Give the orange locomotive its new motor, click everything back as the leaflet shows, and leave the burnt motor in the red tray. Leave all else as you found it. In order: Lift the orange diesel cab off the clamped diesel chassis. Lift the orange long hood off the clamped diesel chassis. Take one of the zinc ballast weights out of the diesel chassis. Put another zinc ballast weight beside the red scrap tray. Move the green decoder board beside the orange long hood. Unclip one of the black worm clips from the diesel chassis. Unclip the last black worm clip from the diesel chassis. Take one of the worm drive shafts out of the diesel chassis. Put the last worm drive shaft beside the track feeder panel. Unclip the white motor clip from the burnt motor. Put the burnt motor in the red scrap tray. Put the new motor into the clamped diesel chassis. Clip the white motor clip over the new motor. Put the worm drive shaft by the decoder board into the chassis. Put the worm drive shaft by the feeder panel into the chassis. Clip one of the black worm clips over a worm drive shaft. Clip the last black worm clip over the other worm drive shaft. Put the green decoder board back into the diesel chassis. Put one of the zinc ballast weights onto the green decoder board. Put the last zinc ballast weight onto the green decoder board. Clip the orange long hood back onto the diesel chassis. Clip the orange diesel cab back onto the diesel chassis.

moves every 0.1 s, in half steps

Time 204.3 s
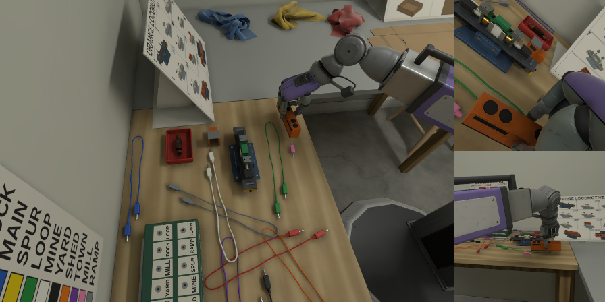C556 R541645380500600500400500493004t515529622i518563623m507533580r492530572l483530563e591599373

R440462427m500499496r500499496l501500496
R435466421t504522491m500499496r500499496
R435466419500498502500i501480494m500499496r500499496l500500498
R435468419t504523491m500499496r500499496l500500498
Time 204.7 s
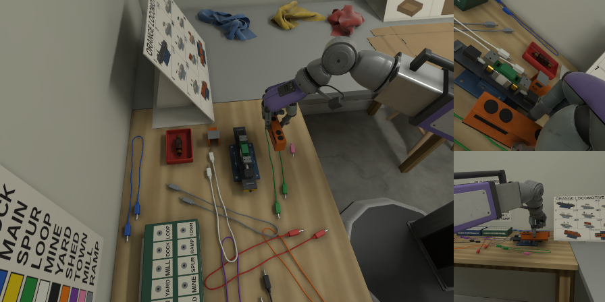C556 R530639366500600500400500493004t515529622i517563623m507532575r492529569l484530559e579593360

R435466421
R437466423m500500497r500500496l500501499
R440470425
R446480432
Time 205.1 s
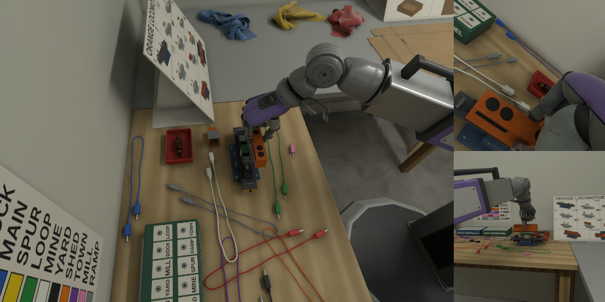C556 R515632347500600501400500493004t516529622i516563622m507532572r492528565l483531557e567587347

R464500455m500501498r500501497
R482518477
R496518494
hold
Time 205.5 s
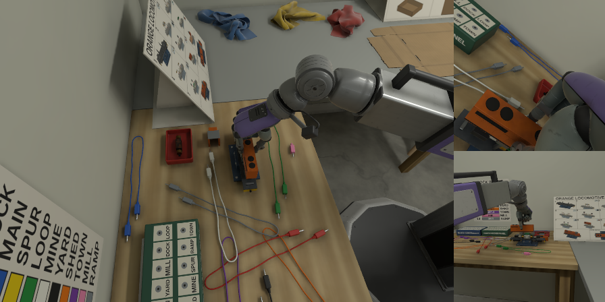C556 R511634343500600500400500493004t516529622i516563622m507533570r492529564l483531556e562589342

hold
hold
R502500502
R500504502500498500500
R498506502
